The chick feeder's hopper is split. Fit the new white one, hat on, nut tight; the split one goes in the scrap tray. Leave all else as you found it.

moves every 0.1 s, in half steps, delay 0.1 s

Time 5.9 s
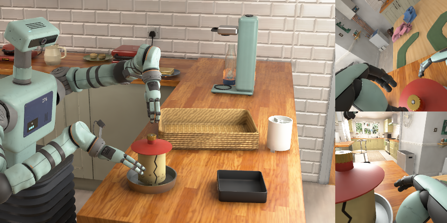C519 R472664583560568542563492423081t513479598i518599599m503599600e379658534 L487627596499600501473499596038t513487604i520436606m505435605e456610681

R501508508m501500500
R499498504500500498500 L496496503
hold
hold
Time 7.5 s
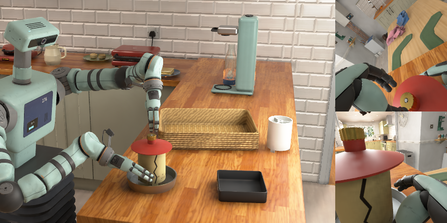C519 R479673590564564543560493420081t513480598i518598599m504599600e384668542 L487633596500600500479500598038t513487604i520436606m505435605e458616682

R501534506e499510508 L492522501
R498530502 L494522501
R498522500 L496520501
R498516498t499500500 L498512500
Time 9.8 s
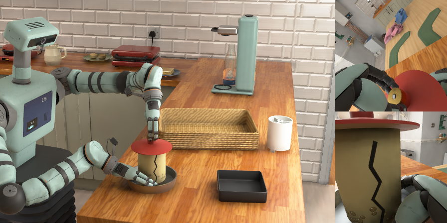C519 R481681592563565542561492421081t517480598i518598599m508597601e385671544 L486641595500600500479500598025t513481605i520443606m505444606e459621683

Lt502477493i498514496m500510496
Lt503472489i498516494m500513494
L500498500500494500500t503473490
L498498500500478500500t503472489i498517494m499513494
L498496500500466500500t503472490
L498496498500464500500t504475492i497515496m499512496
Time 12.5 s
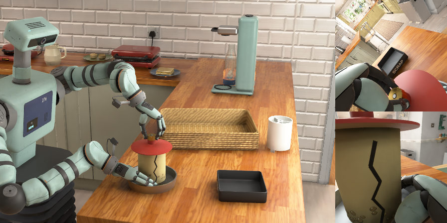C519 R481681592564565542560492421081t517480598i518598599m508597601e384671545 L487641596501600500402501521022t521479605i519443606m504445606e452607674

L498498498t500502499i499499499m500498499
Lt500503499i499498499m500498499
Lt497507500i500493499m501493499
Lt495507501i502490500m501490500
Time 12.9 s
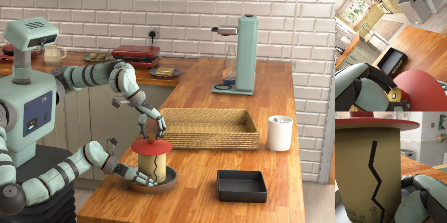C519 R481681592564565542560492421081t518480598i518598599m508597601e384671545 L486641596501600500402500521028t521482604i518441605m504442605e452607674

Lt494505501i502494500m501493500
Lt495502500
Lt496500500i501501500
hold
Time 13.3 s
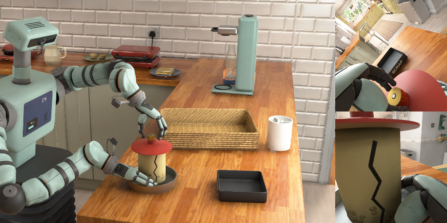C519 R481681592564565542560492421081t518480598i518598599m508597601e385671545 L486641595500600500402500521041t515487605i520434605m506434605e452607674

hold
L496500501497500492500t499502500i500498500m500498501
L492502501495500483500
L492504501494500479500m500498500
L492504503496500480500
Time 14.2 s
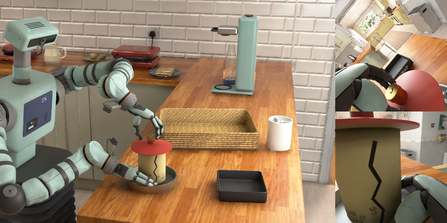C519 R481681592564564542560492421081t518480598i518598599m508597601e385671545 L484642596517598496404517521044t513489605i520432605m506432605e454606678

L490498532
L480498524i499506500
L473498509i499507500
L470498493i500508500
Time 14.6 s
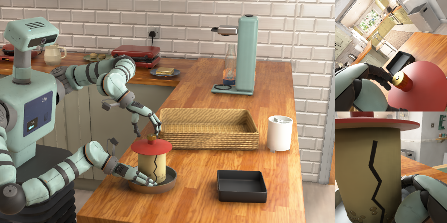C519 R481681592564565542560492421081t518480598i518598599m508597601e384671545 L482642603517598496404517521047t513489605i520428605m506431605e456605684

L473498474
L476498460i501507499
L483500452
L498500454i502499500
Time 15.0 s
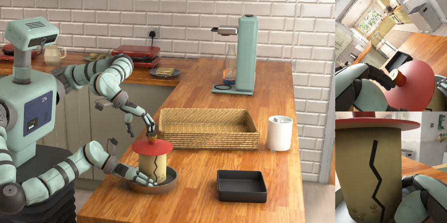C519 R481681593564564542560492420081t518482599i518598599m507600600e384671545 L476641599517598496404517520042t513489605i518437605m506431605e453603680

L511502459i502496501
L521504472i501496501m502491503
L529506491500502500500i501496500m501489503
L534504508i500498500m501488503
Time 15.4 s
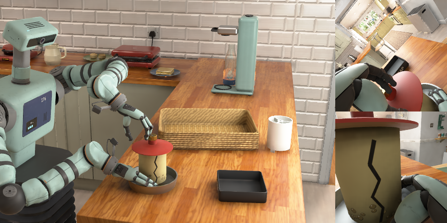C519 R481681592564564542560492420081t519482599i518598599m508599600e385671545 L477641591517598496404517520040t513489605i520434605m505439603e450605673

L531502527m500489502
L528500542m499491501
L513498548m497499500
L500496545m498503500
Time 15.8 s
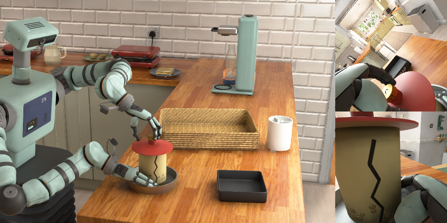C519 R481681592565564541559492420081t519481598i518598599m508599600e385672545 L483642595517598496404518521049t513489605i521431605m507425606e453606677

L488498535i498506500m499506499
L478498524i498508500
L473496509i499508500m500504499
L472496493i500506500
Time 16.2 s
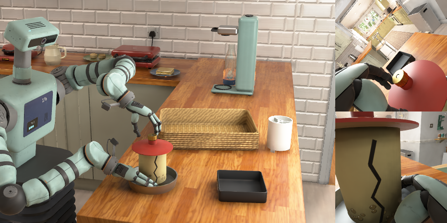C519 R481681592564564542560492420081t519481598i518598599m508599600e384671545 L481642603517598496404518521047t513489605i519429605m506430605e456604685

L473498476
L479500463
L488500457i502499500
L498500458i502497500
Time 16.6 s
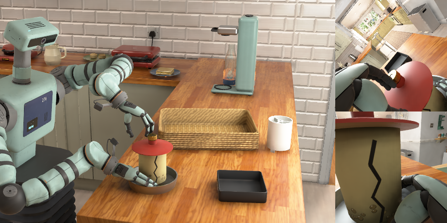C519 R481681592564564542560492420081t519482599i518598599m507599600e384671545 L476641599517598496404518520042t512489605i518437605m505433605e453603680

L511502461i501496500
L523504471m502491502
L531504490m501489503
L532502510m501488503
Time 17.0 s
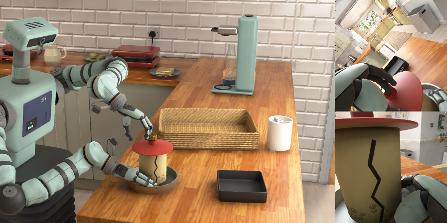C519 R481681592564564542560492420081t519482599i518598599m508600600e385671545 L477641591517598496404518521040t513489605i520433605m506439603e450605673

L530500529m500489502
L528500542
L515500548m497500500
L500498545m497504499
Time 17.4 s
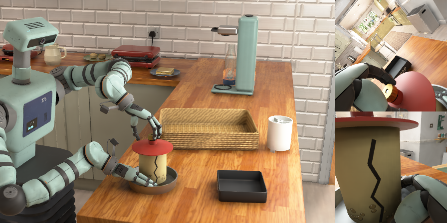C519 R481681592564564542560492420081t519481599i518598599m508599600e385672545 L483641595517598496404518521049t513489605i521431605m507424606e453606677

L488496537i498506500m499506499
L478496526i498508500m499506499
L473498509i498509500
L472498493i499507500m500502500
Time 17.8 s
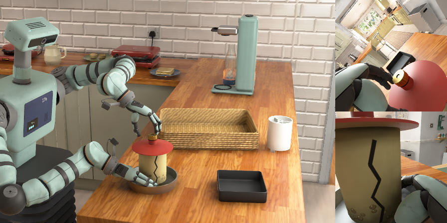C519 R481681592564564542560492420081t519481599i518598599m508599600e384671545 L481641603517598496404518521047t513489605i520429605m505430605e456604685

L473498476
L479498465i501501500
L488498459i502498500
L498498458i502496500
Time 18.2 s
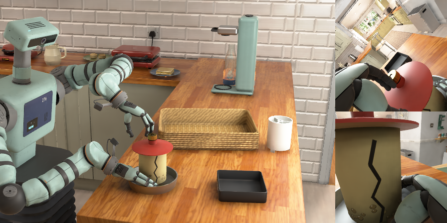C519 R481681592564564542560492420081t519482599i518598599m508599600e384671545 L476641599517598496404518521042t512489605i518437605m505433605e453603680

L511502461i501497500m501494501
L522504474i500497500m502491502
L529504493i500498500m502488502
L534504510m502487502
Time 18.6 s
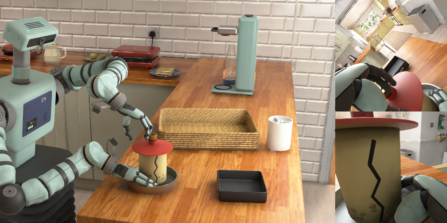C519 R481681592564564542560493420081t519482599i518598599m508600600e385671545 L477640591517598496404518521040t513489605i520433605m505440603e450605673

L534502528m500487502
L530500539m498489502
L522498531
L516496511m498503500
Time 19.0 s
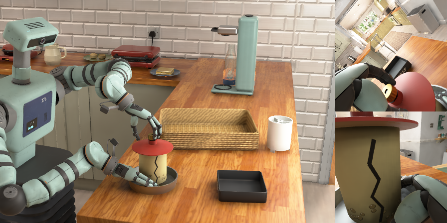C519 R481681592564564542560492420081t520481599i518598599m508599600e385671545 L483641594517598496404517521049t513489605i521431605m508424606e453606677

L508498501m499507499
L502498500m499507499
hold
Lm500502500
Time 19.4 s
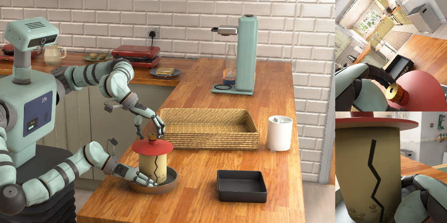C519 R481681592564564542560492420081t519482599i518598599m508599600e384671545 L485641596517598496404517521046t513489605i520432605m505430605e453606678

hold
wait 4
L494498501
L491498504
L493496518
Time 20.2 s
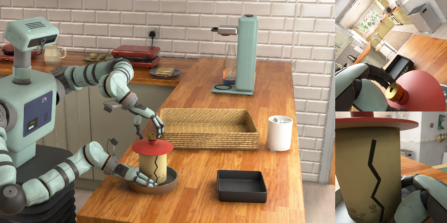C519 R481681592564564542560492420081t519482599i518598599m508599600e384671545 L484641596517598496404517521045t513489605i520431605m505432605e453606678

L494496532i500502500
L488498535
L480498526i499507500
L473496509i499508500
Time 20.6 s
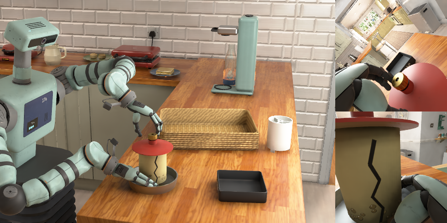C519 R481681592564564542560492420081t519482599i518598599m508599600e384671545 L483641602517598496404518521047t513489605i520427605m505431605e455605683

L470496493i500507500
L471498475
L475498462i501505500
L483500452i503503500
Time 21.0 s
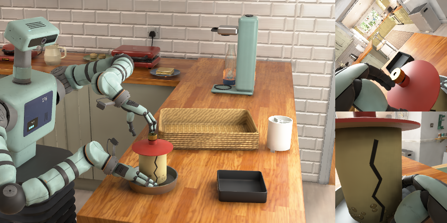C519 R481681592564564542560493420081t519483599i518598599m507600599e384671544 L478641600517598496404518520043t513489605i517437605m505431605e454603682

L498500454i503497500
L511502459i502496500
L521504472i501496500m502490502
L529504491i500497500m502487502
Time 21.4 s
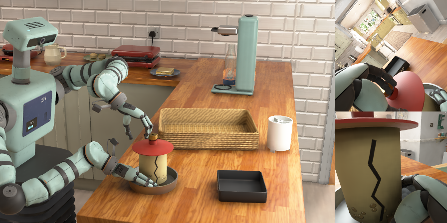C519 R481681592564564542560493420081t520483599i518598599m508601599e385671545 L477640591517598496404518521039t513489605i520434605m505441603e450604673

L532504510m501486503
L529502527m500488502
L524500540
L510498543m498500500
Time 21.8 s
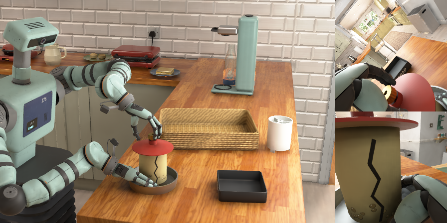C519 R481681592565564542559492420081t520482599i518598599m508600599e385672545 L483641593517598496404517521048t513489605i520432605m507425606e452606675

L501496540m499504499e513486538
L506496531m499506499e509490529
L511496514i499505500e506504509
L509500484m500503500
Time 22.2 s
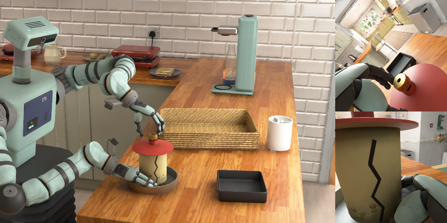C519 R481681592565564542559492420081t519482599i518598599m507600599e384671545 L485641601517598496404518521046t513489605i520431605m505429605e455604683

L503498459i500501500
L498496468m500501500
L498498490i500499500
L500498502500500500500
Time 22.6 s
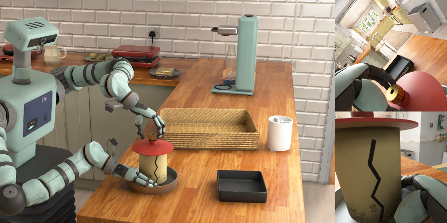C519 R481681592565564542559492420081t520482599i518598599m508600599e384671545 L486641595517599496404517521045t513489605i520433605m505431605e453606677

hold
hold
L502496500501500508500t500497500i500503500m500503500
L508492499503500518500t500498500i500501500m500501500
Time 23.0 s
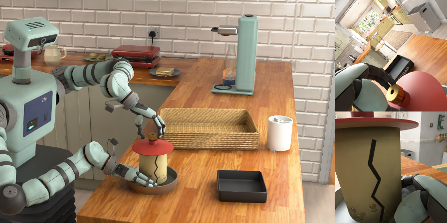C519 R481681592564564542559492420081t519482599i518598599m508600599e384671545 L486641595516599497404516521045t513489605i520432605m505432605e453606677

L510492498504500522500t500493499i500504500m500503499
L508492499504500522500t500499500i500501500m500501500
Lt500495500i500503500m500503500
Lt500501500i500501500m500501500
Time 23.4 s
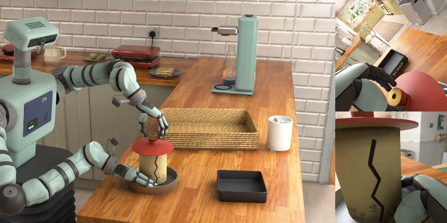C519 R481681592564564542559492420081t519482599i518598599m508600599e384671545 L487640594500600500402500521038t513485604i520435605m505434605e451606673

L500498502500500500500t500497500i500502500m500501500
Lt500493499i500504500m500503500
Lt500496500i500504500m500504500
Lt500497500i500504500m500504500
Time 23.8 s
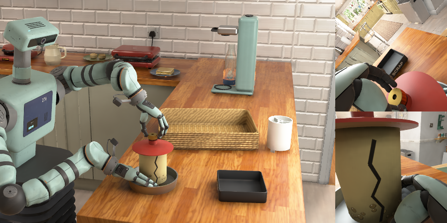C519 R481681592564564542559492420081t519482599i518598599m508600599e384671545 L487640594500600500402500521031t513481604i520438605m505437605e450606673

Lt500502500i500504500m500504500
Lt500502500i500504500m500504500
Li500504500m500504500
Li500505500m500504500
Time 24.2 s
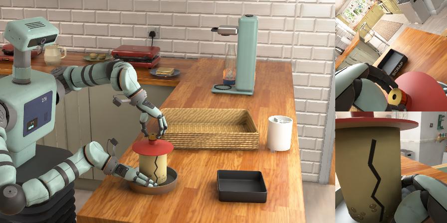C519 R481681592564564542559492420081t519482599i518598599m507600599e384671545 L487640594500600500402500521027t513482604i520443605m505442605e450606673

Li500499500m500504500
Lt500497500i500501500m500501500
Lt501492499i499504499m500502499
Lt501490498m500503498
Lt501493499
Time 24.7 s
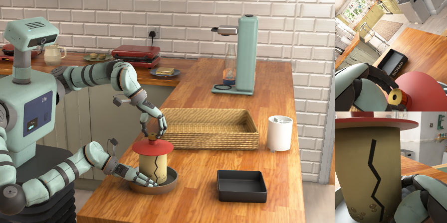C519 R481681592564564542559492420081t519482599i518598599m507600599e384671545 L488640594500600500402500521025t513481604i520444605m505444605e450606673

L498496502t500492499i500505499m500504499
L500492502
L500484502
L498476502
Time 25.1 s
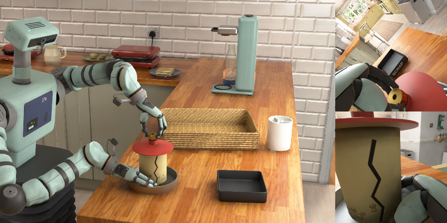C519 R481681592564564542559492420081t519482599i518598599m508600599e384671545 L488639594500600500402500521024t513481604i520444605m505444605e450606672

L510474512500504500500
L534480528500512500500
L557488546500520500500t501490497m500504498
L572498560500528500500t501489497i499506498m500505498
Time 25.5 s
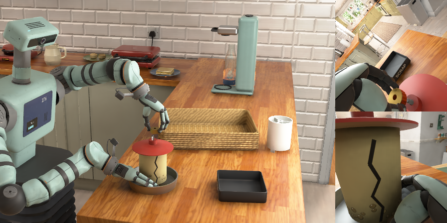C519 R481681592565564542560492420081t520482599i518598599m508600599e384671545 L491635597500600500403500525024t512481605i520444605m505444605e451605675

L576514561500532500500t501488497
L574534558500532500500t501487497i499508498m500507498
L557558546500532500500
L538580532500530500500
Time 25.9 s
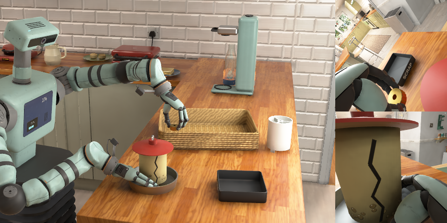C519 R481681592564564542560492420081t519482599i518598599m507600599e384671545 L507638609500600500412500547023t513480604i521445605m506444605e459612687

L522594518500526498500
L512600510500524498500
L507602507500522500500e505560515
L505602505498522500500e502558510
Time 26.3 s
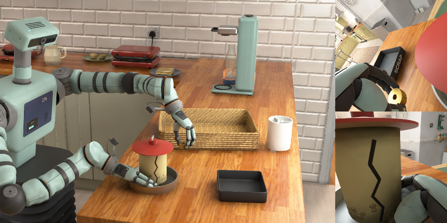C519 R481681592564564542560492420081t519482599i518598599m507600599e384671545 L514659614501600500423500564023t513480604i521445605m506445605e463626694

L503586506498518500500
L501558504
L498536502
L498522500
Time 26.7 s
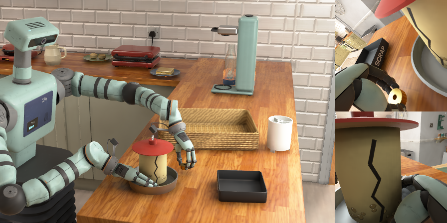C519 R481681592564564542559492420081t519482599i518598599m507600599e384671545 L515678615500600499432501573023t513480604i521445605m506445605e463636696

L498510500
L498502500
hold
hold
R500498500t494502501i500497501m496497501 Lt501493499i499504499m500503499
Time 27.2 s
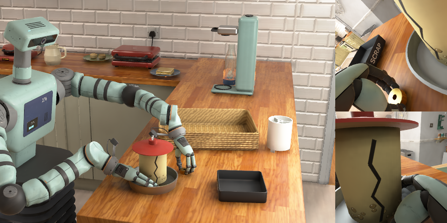C519 R481681592564564542560492420081t519482599i518598599m507600599e384671545 L515681615500600499432501573023t513480604i521445605m506445605e462638696

R500490500t494506502i500495502m496495501 L498496502t499500500i500501500m500501500
R502478498t495509503i500494503m497495502 L498482502t500501500i500499500m500499500
R502470498i500495502 L498462500t500501500i500498500m500498500
R500466498t498494498i500505498m499502500 L494432499500496500500t500501500i500497500m500497500
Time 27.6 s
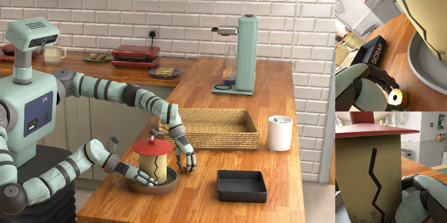C519 R482679591564564542560493420081t514488601i518592601m504596601e385670545 L515679614500600499432500573026t512483604i521444606m506444605e463637697

R497466496t499494498i500503499m500500501e509480492 L490410500500492500500t500502500i500497500m500497500
R493464495499500504500t500500502i500497503m500494504e510474490 L489398498500490500500t500504500i500493500m500494500
R486464490498502509500t500509504i500491505m500489504 L491392496500488500500t500502500i499494500
R477466486494504513500t500510504i500488504m500488503 L486392492500486500500
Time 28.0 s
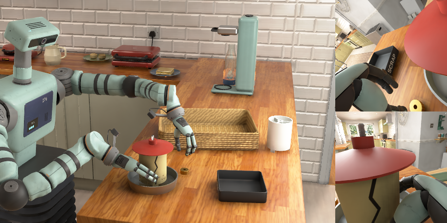C519 R481671590563566542560494420081t513486601i518593602m504593603e387666543 L514659614500600499427501569034t512485604i521439606m506439605e463628696

R470468481493504516500t500502501i500497501m500501500 L477398488502486500500
R468466479493504518500t500506502i500496501m500500501 L458412473502486500500
R466466482493504518500t500500501i500497500m500496500 L439430458500484500500
R470470483495504517500t500502500m500494500 L423458447500486500500e478460457
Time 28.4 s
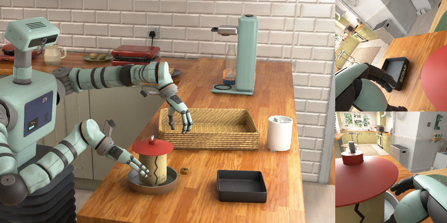C519 R475665586555575537558497418081t513493604i518585605m504588605e387660540 L507639609500600500420500560036t512485604i520436606m506436605e460615690

R477476488496502513500t500503500m500495500 L418482442500488500500
R487484494498502509500t500505501i500498500m500499500 L423494445500490500500
Rt500511501i500494501m500498500 L437498457500492500500
Rt500501500i500501500m500499500 L463498478
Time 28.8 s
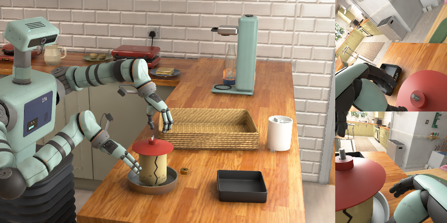C519 R471661583550580534556500417072t513497605i518581605m504582605e388654537 L490635596500600500415500553036t512485604i520436606m506436605e455608681

Ri500502500 L487498496
hold
hold
hold
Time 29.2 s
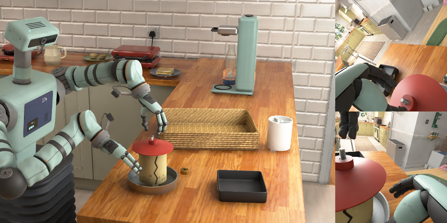C519 R471661583549580534556500417071t513498605i518582606m504582605e388654538 L488635594500600500414500552036t512485604i520436606m506436605e454607679

hold
R496498501
L497496505
hold
hold
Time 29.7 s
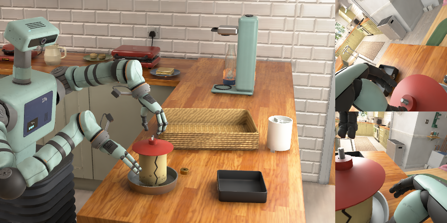C519 R471661583549580534556500417071t513498605i518582606m504582605e388654537 L487635594500600500414500552036t512485604i520436606m506436605e454607679

hold
L498516502t501496500i500502500m499502500
L498534502t501492499i500504499m499504499
L499538504498498500500t500499500i500502500m500501500
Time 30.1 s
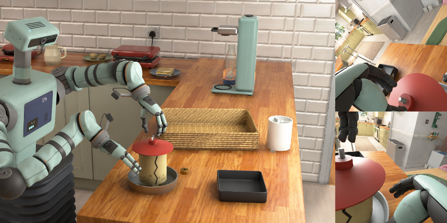C519 R470661583549580534556500417071t513498605i518582606m504582605e388654537 L487638594500600500414500552034t513483604i520437606m505437605e454608679

L499532504
L499522504
L496512503
hold
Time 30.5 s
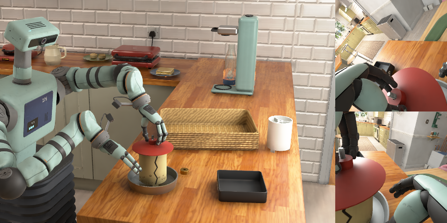C519 R471662583549580534556500417071t513498605i518582606m504582605e388654537 L488645594500600499414500551032t513483604i520438606m506438605e456612680

hold
Lt500498500i500504500m500503500
Lt500496500i500506500m500505500
Lt500495500i500506500m500505500
Lt500496500i500506500m500505500
